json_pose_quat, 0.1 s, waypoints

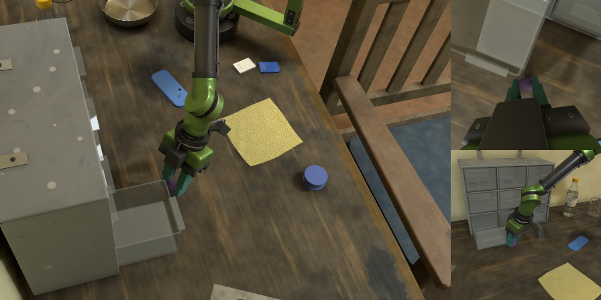R 499 185 38, 33 -8 -94, -23 -97 0, 26. Camera 1041 468 1061, -54 -18 -82, -45 89 10
{"arm": {"position": [0.499, 0.185, 0.038], "rotation": [0.022, 0.979, -0.112, 0.171], "gripper": 0.026}}

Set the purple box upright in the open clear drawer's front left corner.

{"arm": {"position": [0.499, 0.187, 0.077], "rotation": [0.014, 0.983, -0.069, 0.172], "gripper": 0.000}}
